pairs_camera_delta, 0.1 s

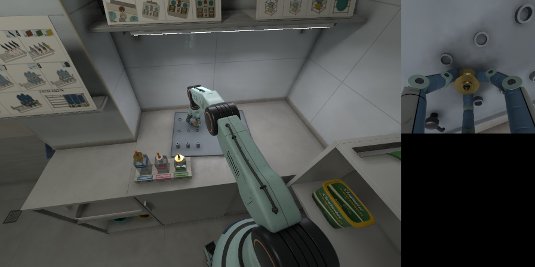R -34 -67 1001, -2 60 80, -54 -68 50, 33, tips 0 -26 146, 19 11 146, -22 13 146. Base. Camera 1561, 0 -65 -76

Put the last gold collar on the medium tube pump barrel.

position x=-1 y=-21 z=-26 rotation rx=+0.0 ry=-1.4 rz=-1.6 grip=-15 thumb thumb_x=+0 thumb_y=+23 thumb_z=-11 index index_x=-27 index_y=-16 index_z=-18 middle middle_x=+27 middle_y=-16 middle_z=-17 | base forward=+0 left=+0 turn_left=+0.0
